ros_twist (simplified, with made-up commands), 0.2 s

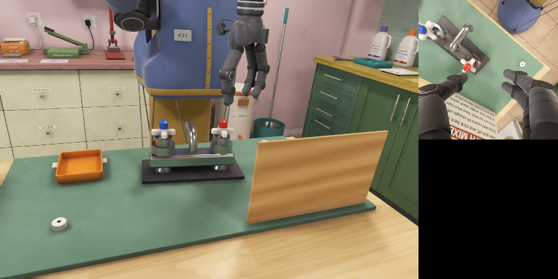R 678 5 212, -2 2 -100, -59 81 3, 73, tips 0 -55 177, 15 41 178, -15 41 178. Base. Camera 1365 -271 410, -88 26 -41, 25 97 6

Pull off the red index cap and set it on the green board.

twist: {linear: {x: 0.101, y: -0.175, z: -0.041}, angular: {x: 0.03, y: 0.02, z: 0.35}}
gripper: {position: 0.053}
thumb: {thumb_x: 0.000, thumb_y: 0.035, thumb_z: 0.000}
index: {index_x: 0.000, index_y: -0.036, index_z: 0.000}
middle: {middle_x: 0.000, middle_y: -0.036, middle_z: 0.000}
cmd_vel: {linear: {x: 0.000, y: 0.000}, angular: {z: 0.00}}
